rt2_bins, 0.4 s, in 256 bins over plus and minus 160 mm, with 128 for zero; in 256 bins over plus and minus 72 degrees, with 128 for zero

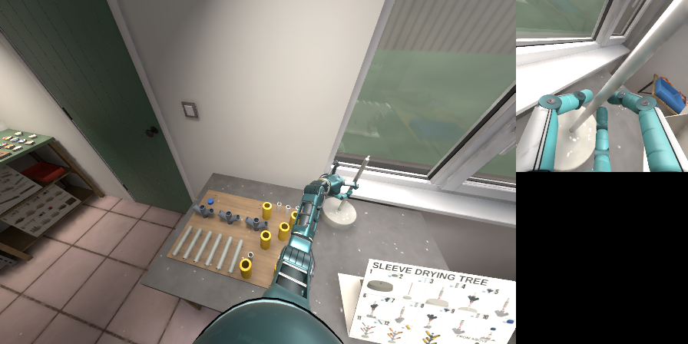R 675 -328 215, 25 -90 -35, -96 -27 0, 22, tips 0 -25 152, 15 9 151, -14 8 150. Base. Head 8 43. Camera 112 12 791, 72 10 -68, 14 -99 0

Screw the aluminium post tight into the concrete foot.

0 127 126 129 128 128 158 220 128 130 128 128 128 128 129 128 127 128 128 128 128 128
